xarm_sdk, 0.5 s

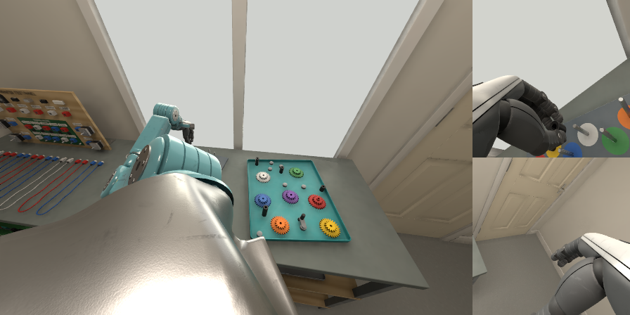R 459 -111 506, 0 0 -100, 100 0 0, 96, tips 15 -12 123, 21 106 124, 4 106 125. L 77 754 123, 0 0 -100, -36 -93 0, 9, tips 15 -35 124, 24 -60 125, 6 -60 125. Base. Head 71 42. Camera 92 79 578, 24 71 -66, 95 -32 0
right.set_servo_cartesian([459.0, -111.1, 505.7, -179.9, 0.0, 90.0])
right.set_gripper_position(850)
right.move_thumb(15.0, -12.0, 123.1)
right.move_index(21.2, 105.6, 124.3)
right.move_middle(4.0, 106.3, 125.3)
left.set_servo_cartesian([76.8, 753.9, 122.7, 179.8, -0.3, -20.9])
left.set_gripper_position(83)
left.move_thumb(15.0, -35.5, 123.8)
left.move_index(23.7, -59.6, 125.1)
left.move_middle(6.1, -60.1, 125.0)
base.move(0.0, 0.0, 0.0)
head.move(71.2, 41.6)

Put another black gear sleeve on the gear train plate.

right.set_servo_cartesian([459.2, -111.1, 505.6, -179.9, 0.0, 90.0])
left.set_servo_cartesian([40.5, 771.9, 82.1, 179.9, 0.0, -20.7])
left.set_gripper_position(0)
left.move_thumb(16.0, -48.5, 119.7)
left.move_index(22.5, -54.1, 122.7)
left.move_middle(5.5, -52.7, 122.1)
base.move(0.1, -0.1, 0.0)
